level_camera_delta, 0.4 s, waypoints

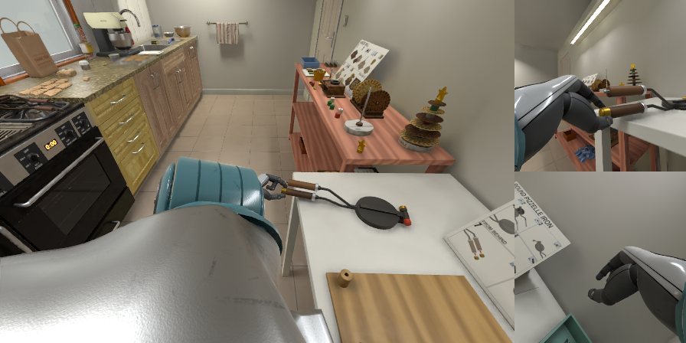R 578 253 -225, 46 87 20, 80 -50 34, 12, tips 15 28 124, 15 67 126, 6 44 74. L 90 519 544, 88 46 12, -23 64 -74, 8, tips 17 -30 124, 16 -62 125, 6 -43 64. Base. Head 80 39. Camera 543, 0 62 78, 100 0 0

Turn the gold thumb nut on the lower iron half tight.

R499499501500500500501t499499500i501500500m500500500 L501501500571502478492t500489497i502512496m500499499 B500500500 E500500
